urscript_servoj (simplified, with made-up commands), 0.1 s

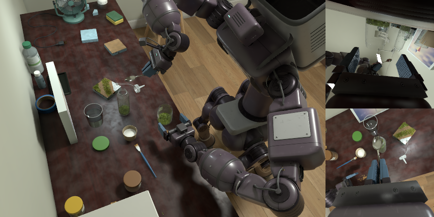R joints 151 63 -100 135 69 -86 -63, 634 -88 239, 63 -12 -77, -20 -98 0, 7. L joints 89 78 -82 125 -141 -17 22, 587 71 76, 13 -98 -13, 99 13 1, 94. Torso joints 76. Camera 927 663 1015, -28 -56 -78, -92 39 5
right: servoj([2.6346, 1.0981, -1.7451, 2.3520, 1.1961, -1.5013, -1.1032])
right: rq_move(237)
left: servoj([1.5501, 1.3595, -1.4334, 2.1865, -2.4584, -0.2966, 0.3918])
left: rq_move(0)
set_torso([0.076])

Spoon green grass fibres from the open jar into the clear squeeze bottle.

right: servoj([2.6337, 1.0985, -1.7457, 2.3523, 1.1944, -1.5007, -1.1031])
right: rq_move(255)
left: servoj([1.5649, 1.3336, -1.4878, 2.1718, -2.5011, -0.3232, 0.3988])
